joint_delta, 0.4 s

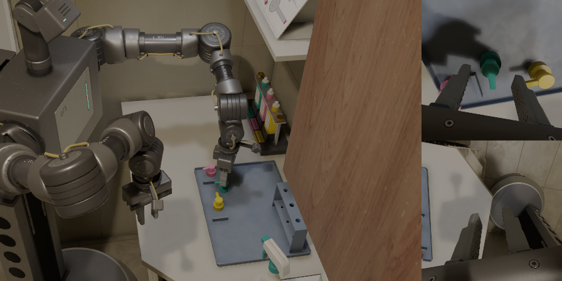R joints 127 32 -109 132 -70 24 52, 401 -205 275, 0 0 -100, -68 -73 0, 28. L joints 94 23 -111 94 -71 2 159, 535 184 71, 0 0 -100, -3 -100 0, 54. Torso joints 775. Base. Camera 686 -1036 1327, -13 73 -67, 97 22 6

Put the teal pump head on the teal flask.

R500500500500500500499500 L468496493477517478495500 B500500500
